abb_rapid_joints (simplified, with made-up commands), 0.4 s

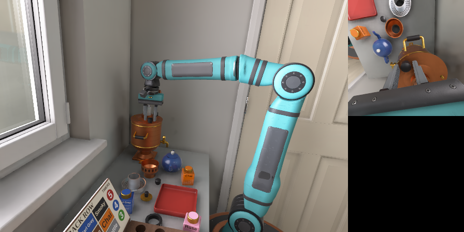R joints -11 -9 106 0 82 70, 556 99 242, 0 0 -100, 86 51 0, 34. Camera -66 806 558, 54 -79 -30, -81 -58 8
MoveAbsJ [-11.3,-8.8,106.4,0.0,82.4,70.4], v10, fine, tool0;
g_MoveTo 33.7;

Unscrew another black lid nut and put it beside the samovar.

MoveAbsJ [-11.4,-8.8,106.5,0.1,82.3,70.3], v10, fine, tool0;
g_MoveTo 0.0;
